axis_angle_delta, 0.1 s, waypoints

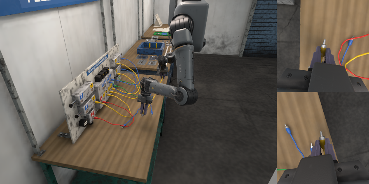R 175 -370 118, -4 -37 -93, -99 12 0, 14. L 241 236 119, 5 37 -93, 99 -12 0, 14. Base. Camera 32 1247 871, 20 -85 -49, -97 -22 -2

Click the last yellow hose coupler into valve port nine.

right position: 0.0 0.4 1.2; rotation: -0.84 0.12 0.54 0.1; gripper: 0.0
left position: -0.9 -0.2 1.2; rotation: 0.41 -0.05 0.91 0.9; gripper: 0.0
base: 0.1 0.0 0.0
